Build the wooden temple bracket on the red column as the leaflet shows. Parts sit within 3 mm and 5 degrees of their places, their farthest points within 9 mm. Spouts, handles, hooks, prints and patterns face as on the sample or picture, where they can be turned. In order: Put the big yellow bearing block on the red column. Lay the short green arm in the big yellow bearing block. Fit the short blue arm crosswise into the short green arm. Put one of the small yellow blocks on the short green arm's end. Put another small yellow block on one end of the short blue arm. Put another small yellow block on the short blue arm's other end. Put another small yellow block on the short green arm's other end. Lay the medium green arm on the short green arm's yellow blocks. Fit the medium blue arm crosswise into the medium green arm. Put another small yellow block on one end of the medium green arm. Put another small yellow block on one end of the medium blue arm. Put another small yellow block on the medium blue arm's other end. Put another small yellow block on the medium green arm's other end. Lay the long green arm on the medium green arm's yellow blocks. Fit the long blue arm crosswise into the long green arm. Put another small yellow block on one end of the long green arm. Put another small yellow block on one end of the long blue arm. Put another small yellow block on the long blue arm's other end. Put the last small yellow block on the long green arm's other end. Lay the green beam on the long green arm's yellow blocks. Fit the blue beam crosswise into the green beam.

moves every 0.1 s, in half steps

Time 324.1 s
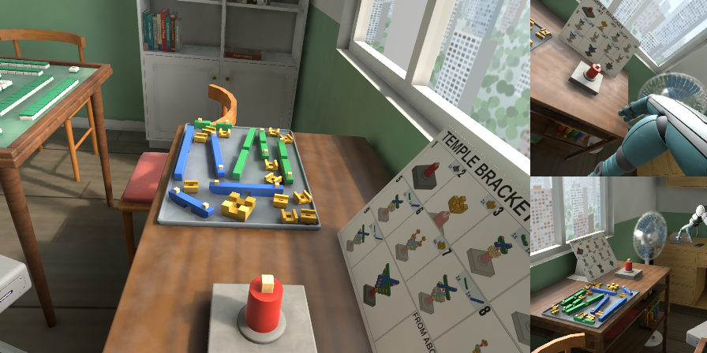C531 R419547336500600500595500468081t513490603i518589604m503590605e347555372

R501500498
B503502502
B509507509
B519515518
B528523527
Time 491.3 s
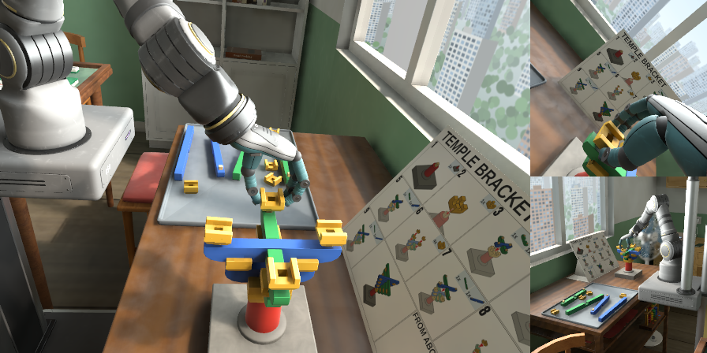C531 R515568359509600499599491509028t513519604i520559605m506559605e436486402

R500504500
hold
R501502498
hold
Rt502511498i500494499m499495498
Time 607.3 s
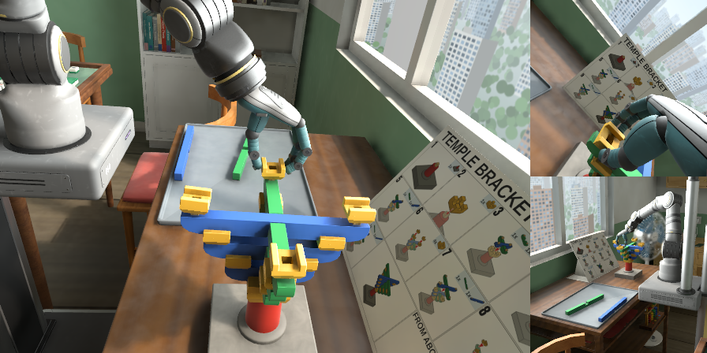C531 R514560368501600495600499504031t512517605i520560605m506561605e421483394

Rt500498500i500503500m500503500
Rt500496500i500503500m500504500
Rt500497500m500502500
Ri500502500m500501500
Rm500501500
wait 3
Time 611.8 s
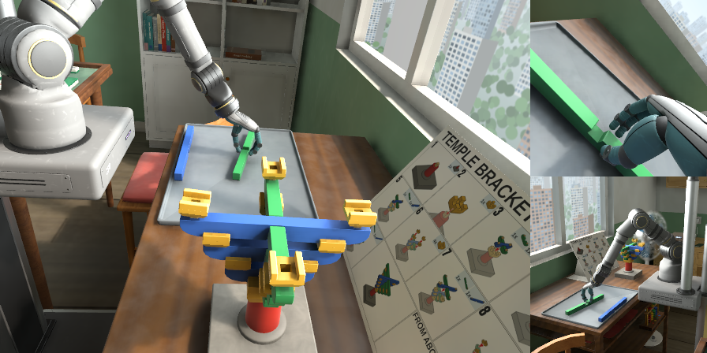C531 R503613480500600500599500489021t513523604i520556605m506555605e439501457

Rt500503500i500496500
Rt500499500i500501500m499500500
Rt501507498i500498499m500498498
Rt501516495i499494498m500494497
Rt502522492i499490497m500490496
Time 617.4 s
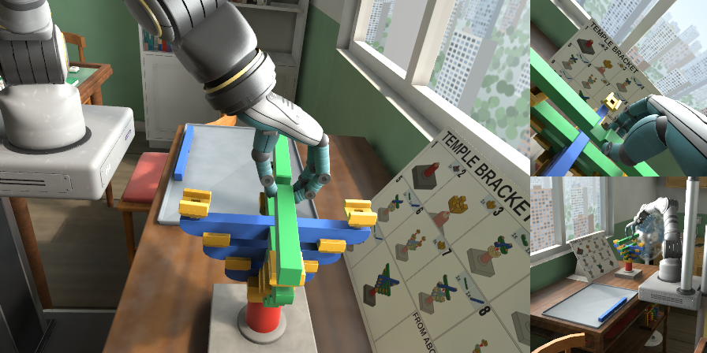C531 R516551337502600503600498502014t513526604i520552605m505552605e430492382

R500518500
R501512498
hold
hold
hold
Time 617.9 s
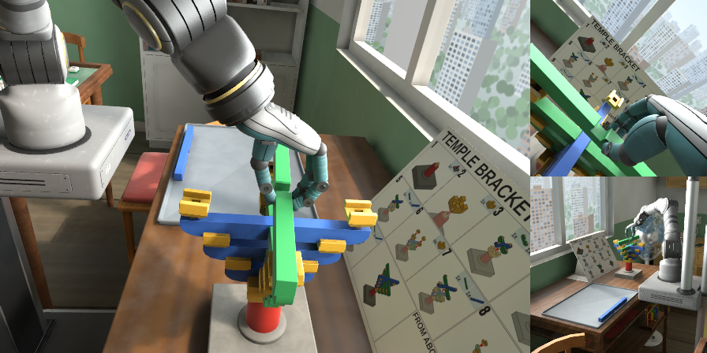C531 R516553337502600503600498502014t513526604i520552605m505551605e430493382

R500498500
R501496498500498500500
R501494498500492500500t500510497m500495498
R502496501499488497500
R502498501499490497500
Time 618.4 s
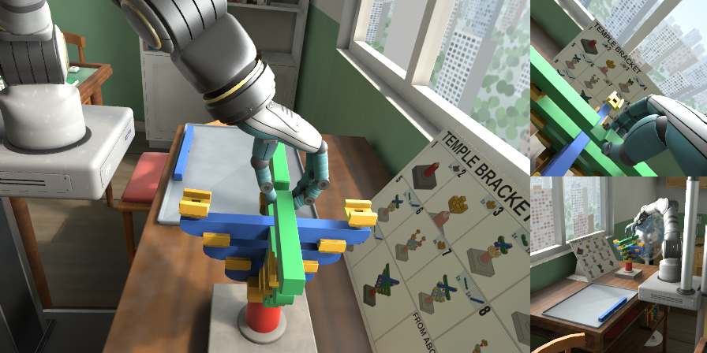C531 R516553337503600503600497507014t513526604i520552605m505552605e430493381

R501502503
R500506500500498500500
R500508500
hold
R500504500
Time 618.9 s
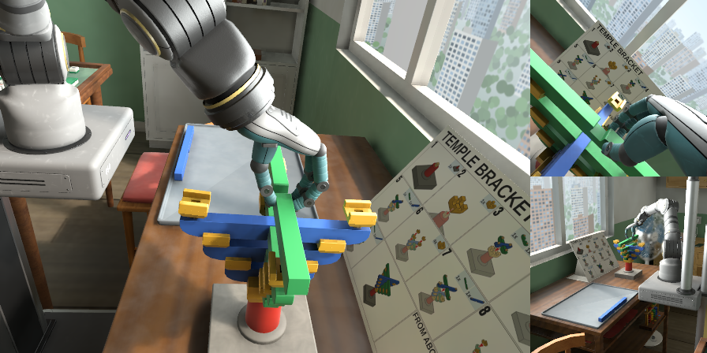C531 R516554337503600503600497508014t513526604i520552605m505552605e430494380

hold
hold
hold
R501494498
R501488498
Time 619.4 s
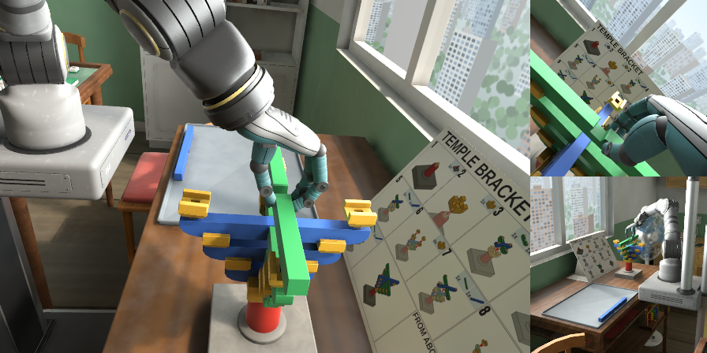C531 R516554337503600503600497508014t513526604i520552605m505552605e430494380

R501490498503502502500
R500494500506502506500
R500500500506502506500
R502502501
R501504503
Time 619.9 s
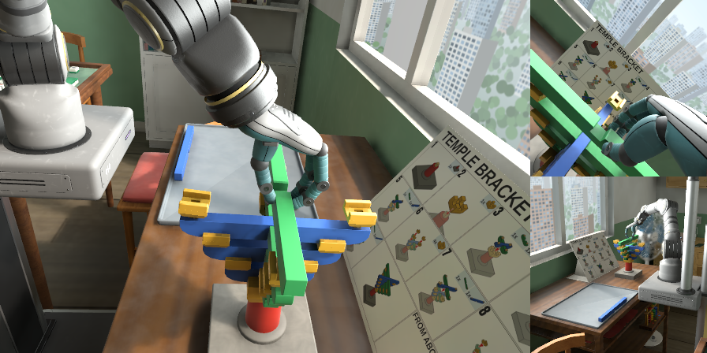C531 R516553337500600505600499507014t513526604i520552605m505552605e431495380

R501506503
R500506500
hold
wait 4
R501500503
hold
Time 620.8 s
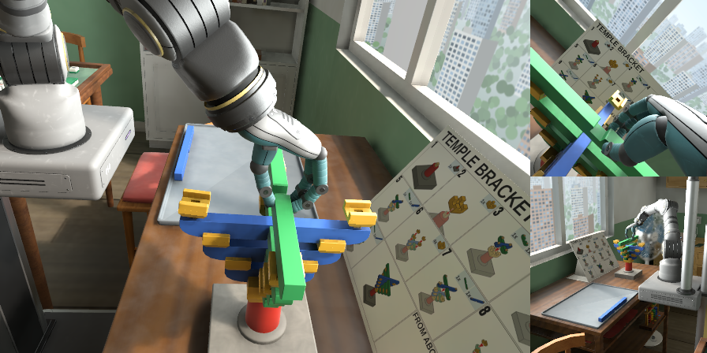C531 R516554337500600506600499507014t513526604i520552605m505552605e431495380

hold
R501500503
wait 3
R502504501501500498500t501517494i499493497m499491496
R500508500499498497500t502523491i499490496m499488495
R499512502i499490496
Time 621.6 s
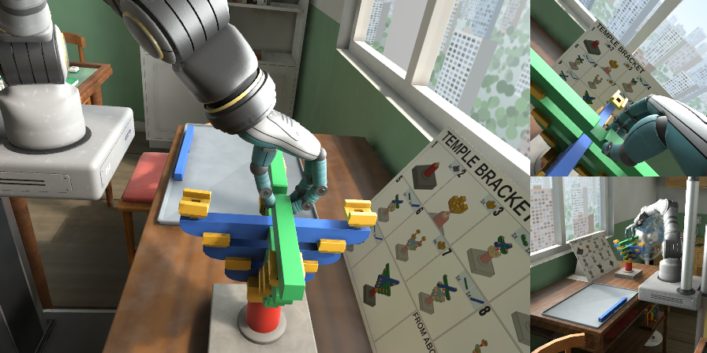C531 R516555337501600506600499507013t513526604i520552604m505551605e431495380

R500514500t502524490i499489496m500488494
R502516501
R502518501
R501518503
R501516503
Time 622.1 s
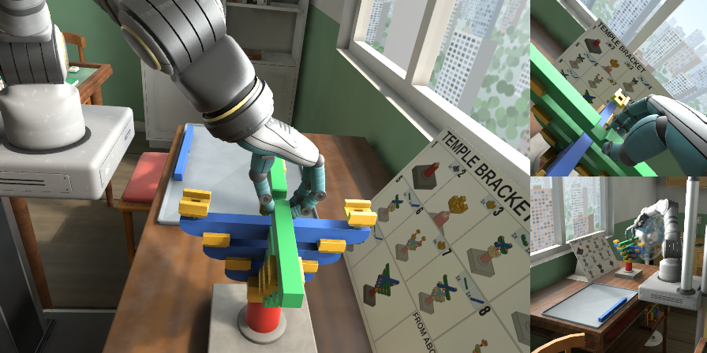C531 R516557337502600505600498508012t513526604i520551604m505551604e431495379

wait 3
R502506501
R502500501500500500500t501518493i498492497m499491496
Rt500506498i499497499m500497499
Rt500499500i500501500m500501500
Rt500499500
Rt500499500i501502500m500502500
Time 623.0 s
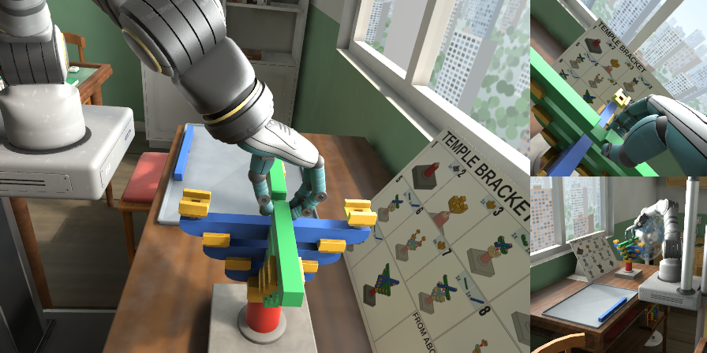C531 R516557337502600505600498508016t513524604i520553604m505552605e431495379

R500500500t500499500i500502500m500502500
Rt500498500i500503500m500503500
Rt500497500i500502500
Ri500501500m500502500
Ri500501500m500502500
Ri500502501
Rm500502501
hold
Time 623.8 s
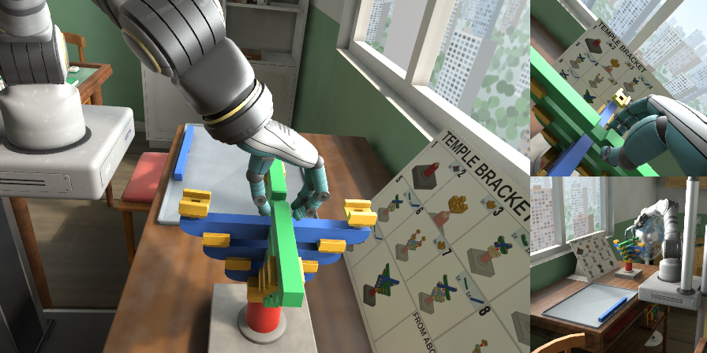C531 R516557337502600505600498508025t512521604i521558605m505558605e431495379

hold
R502476501
R502458501
R502460501e508490518
Re518492525
R502492501e525492529
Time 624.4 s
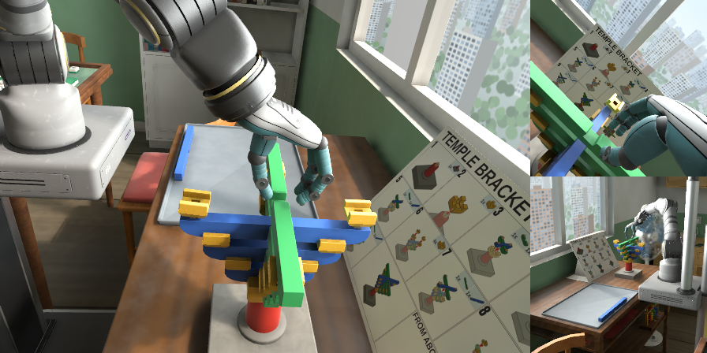C531 R516552337502600505600498508025t512521604i521558605m505558606e432493382

Re528494528
Re529496529
Re529498529
Re529500529
Re530502527
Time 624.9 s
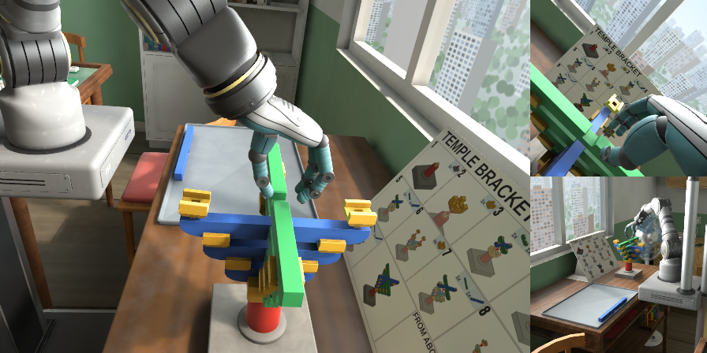C531 R516551337502600505600498508025t512521604i521558605m505558606e438493388

R501484505498500499500t500499501i499501500m500501500e525500529
R502446513496500500500e510490531
R503412530495500501500t500499500
R504400556493500500500
R509416584493500500500
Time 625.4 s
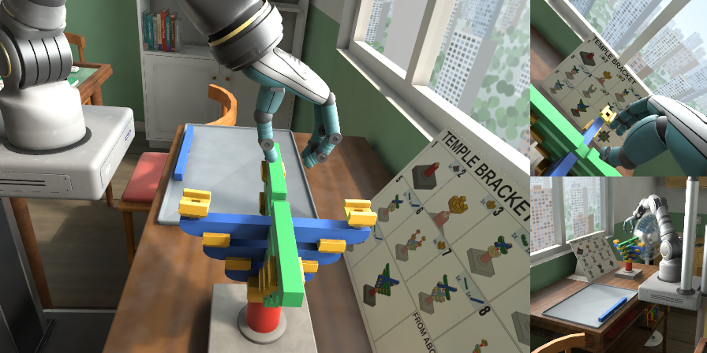C531 R516540342502600502600498508027t512520604i520559605m505559606e439490395

R510450610493500500500
R512486625492502502500
R512518630492502502500
R512538630490502501500
R509550626490500501500
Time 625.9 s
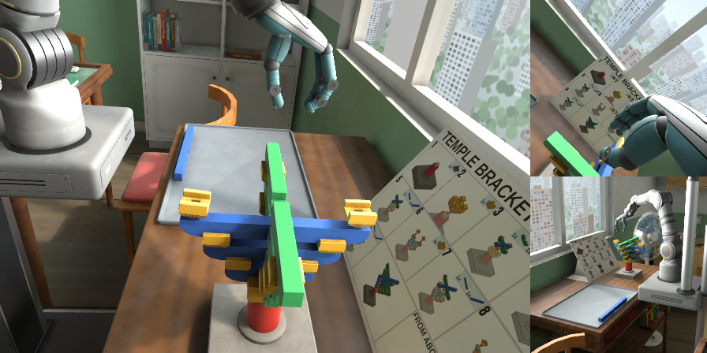C531 R518537367501600496600499507027t512519604i520559605m505559606e428482409

R504554623490500501500
R497556624493500500500
R490556624493500500500
R481554623493500500500
R473554621
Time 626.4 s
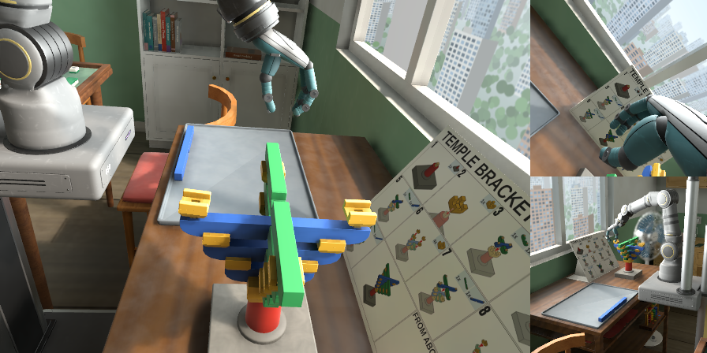C531 R517549394501599489600500506027t512519604i520559605m505559606e419479415

R466552617497502501500
R460552616
R452550613
R446550612
R438546610
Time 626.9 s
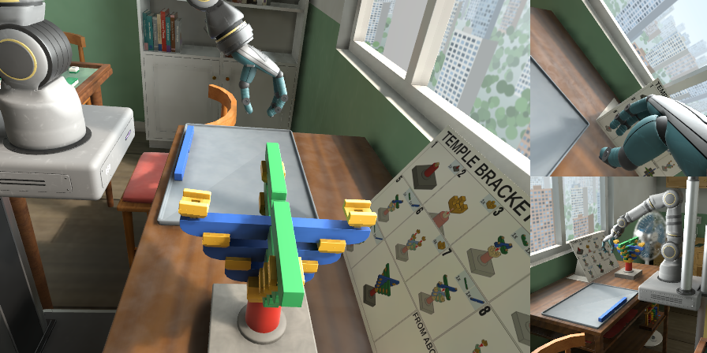C531 R509559416501599487600500506027t512519604i520559605m505559606e411478418

R434546608
R429544605
R426544603
R425544600
R423544599
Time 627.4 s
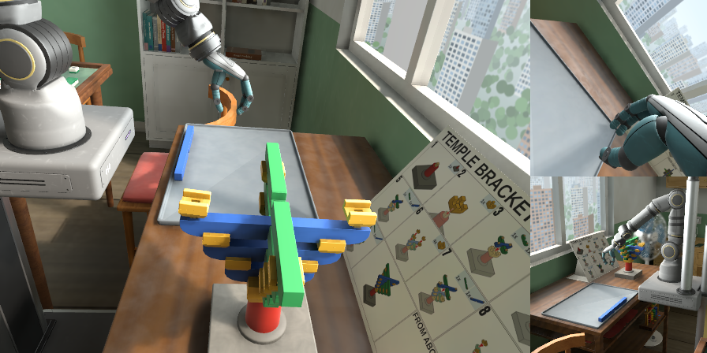C531 R494569439501599487600500506027t512519604i520559605m505559606e405478421

R423546599
R423548599
R424552597
R428560595
R430566591502500501500
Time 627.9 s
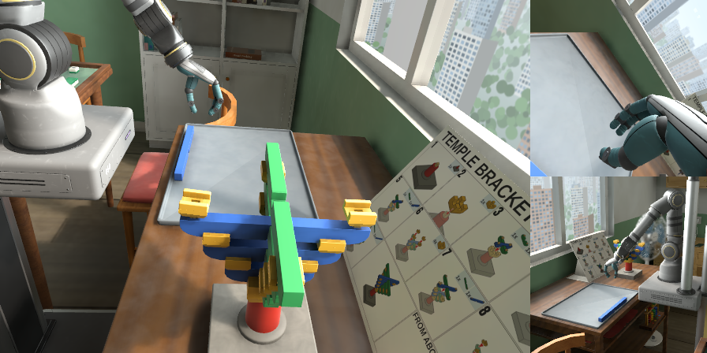C531 R475580463501599487600500506027t512519604i520559605m505559606e410478424

R436576585
R445584574
R457588558
R472580537
R484562519
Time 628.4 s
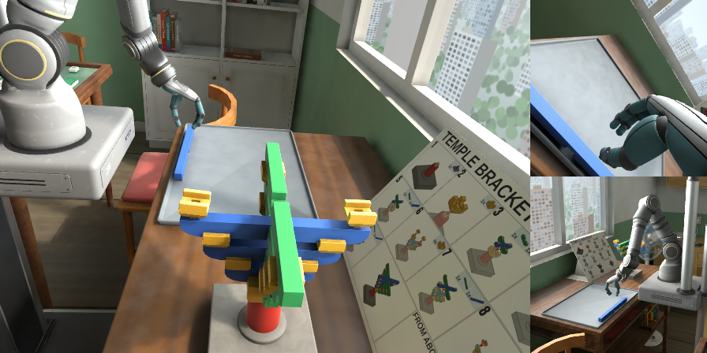C531 R464598478501599487600500506027t512519604i520559605m505559606e439487433

R492536505
R498516499
hold
hold
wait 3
R502498497
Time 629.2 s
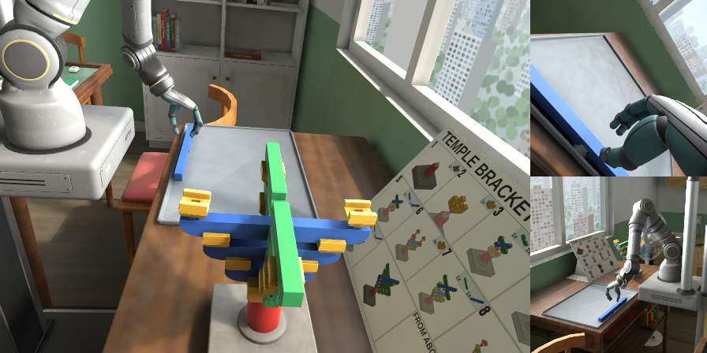C531 R463603479501599488600500506027t512519604i520559605m505559606e443491436

hold
hold
R501498498
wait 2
R503516499500498500500
R505534499
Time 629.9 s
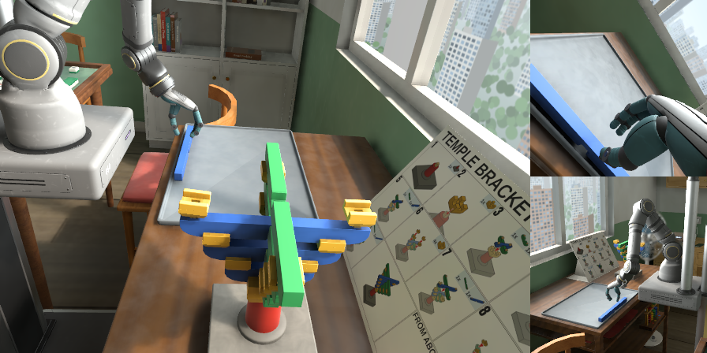C531 R463603478501599488600500506027t512519604i520559605m505559606e443491436

R505548499
R504550498500498500500t500502500i500497500m500497500
R501540498t500505500i500495500m500494500
R501528498
R501514498t500504500i500495500m500495500
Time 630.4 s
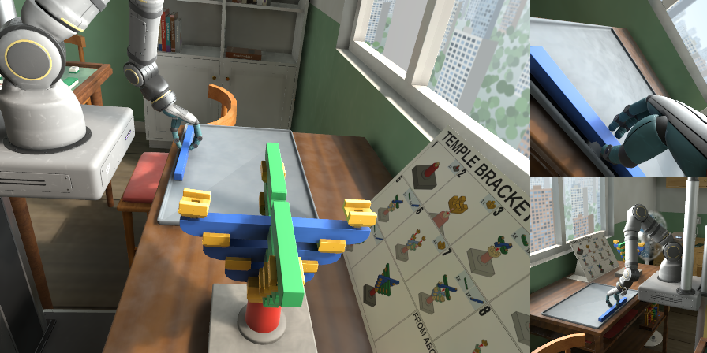C531 R463612478501599487600500507018t512523604i520554605m505554606e450498441

Rt500504500
Rt501502499i500499499m500498499
Rt501509497i500497498m500496497
Rt502515495i499494497m499493496
R501496498t501516495i499493498m499492497
R501476498t502517494i499492498m499491497
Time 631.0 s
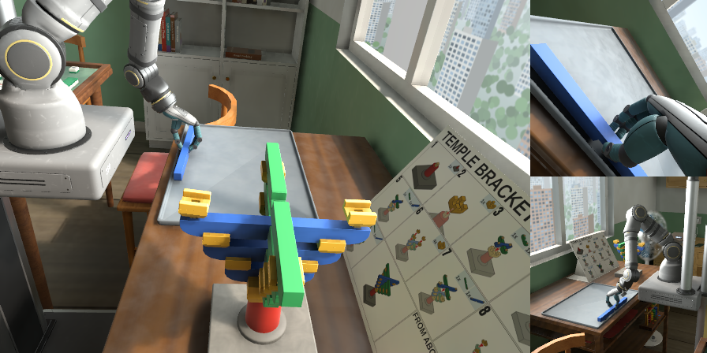C531 R463613478501599488600500507014t513526604i520552604m505552605e450498442

R500448496500502500500t502518493i499491497m500491496
R503414490500510500500i499490497m500490496
R507390481500518500500t501517494
R514378464500526500500t501515495i498492497m499491496
R521376448500528500500t501514496i498493498m499492497
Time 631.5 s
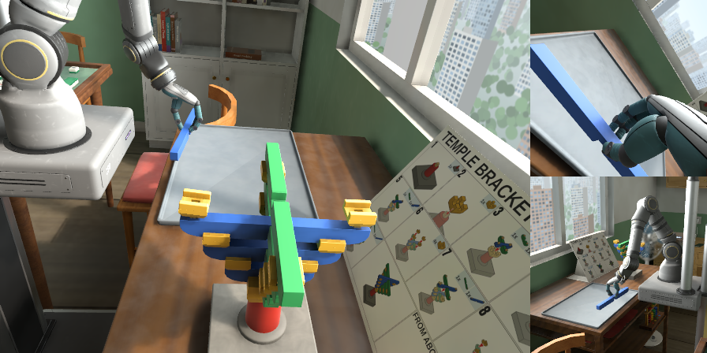C531 R465595476500599488600500499013t513526604i520552605m505551605e436486432

R528384428500532500500t501512496i499494498m500493497
R533396413500534500500t500511497m500494498
R537410401500536500500i500495499m500495498
R541422392500538500500t500510497
R545432385500540500500i499496499
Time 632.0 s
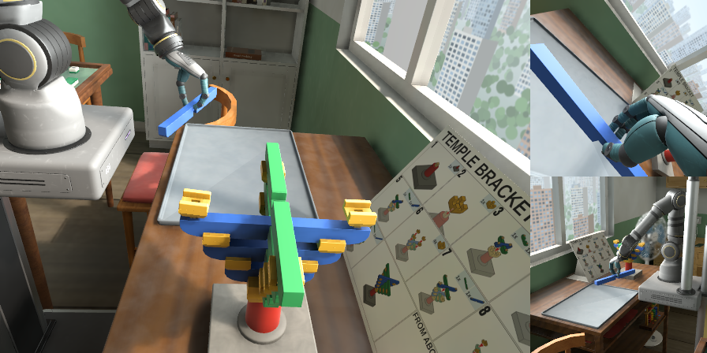C531 R471574457497599488597500474014t513525604i520552605m505551605e403479424

R548442380500540500500t500509498
R548452375500542500500t500508498m500495498
R549458373500542500500
R550462372500544500500m500496498
R551462370498544499500i500497499
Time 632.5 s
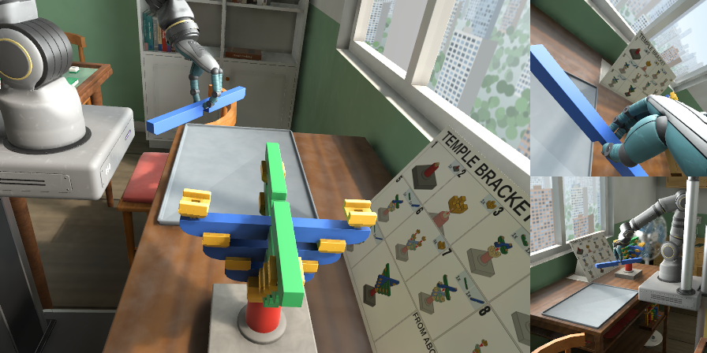C531 R480564434494599490586500448014t512525604i520552605m506551605e396480423

R549462369497544501500
R549462369497544501500
R549464369497544501500
R551464370498542499500
R551464370498542499500
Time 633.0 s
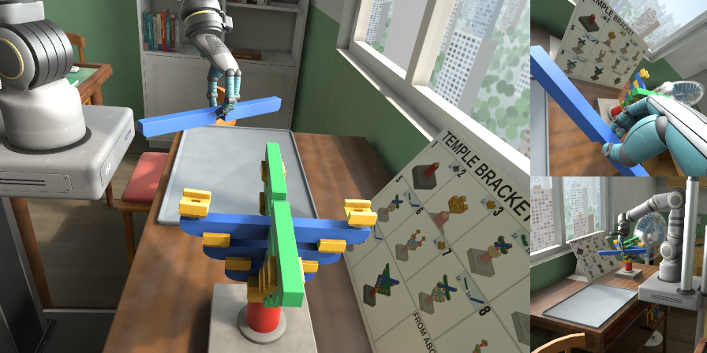C531 R491556407490599493565501424014t512525604i520552605m506552605e406478422

R550464372498542499500
R550464372498542499500
R548464371497540501500
R548464371497538501500
R548468371498536499500
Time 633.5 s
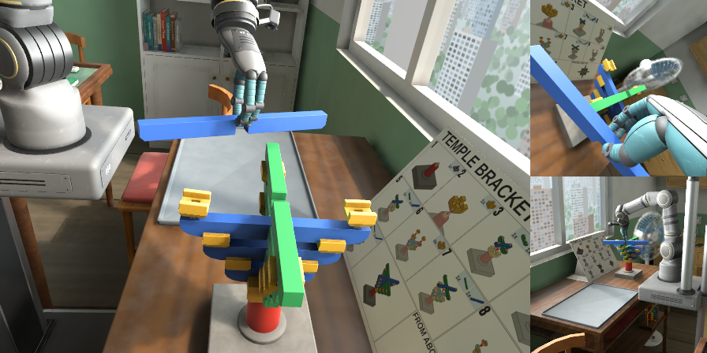C531 R502547377488599496536500407014t512525604i520552605m506552605e422479414

R550472372498536499500
R549478369498534499500
R547490372498530499500
R544504382498526499500t501509497i499496499m499495498
R534522411498522499500
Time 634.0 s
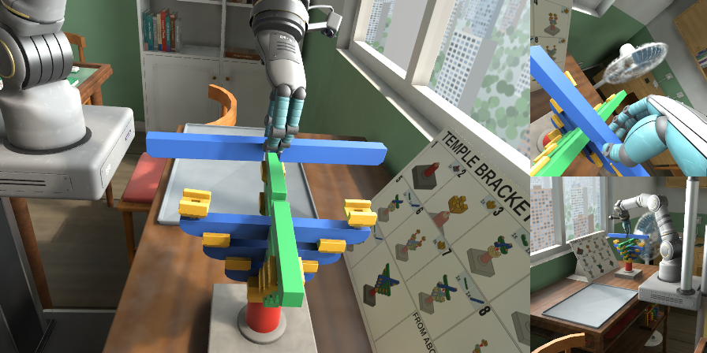C531 R512543352487599498514500401014t512525604i520552605m506552605e440488403

R524534440498516499500
R513530470t501510497i499495498
Rt501511497i499494498m500494498
Rt501512496
Rt501513496m500493497
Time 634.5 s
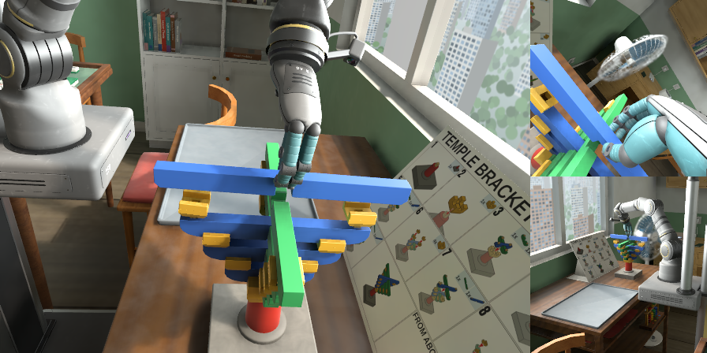C531 R516549341488599499505500400014t513526604i519552605m505552605e446493399

R501498503500500500500
hold
hold
hold
hold
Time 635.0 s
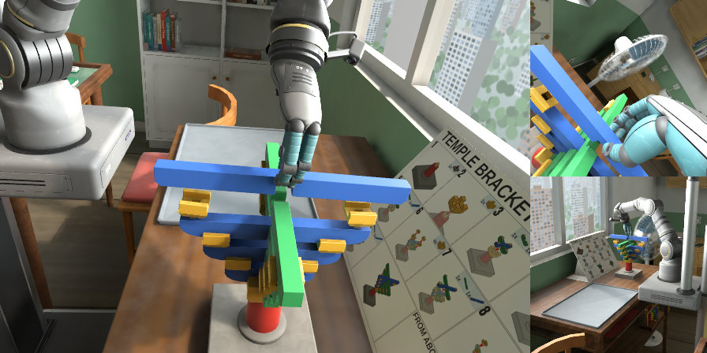C531 R516548342488599499505500400014t513526604i519552605m506551605e446493399

R500500500
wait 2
R497502501501498498500
R495504501
R495506501
R497506501
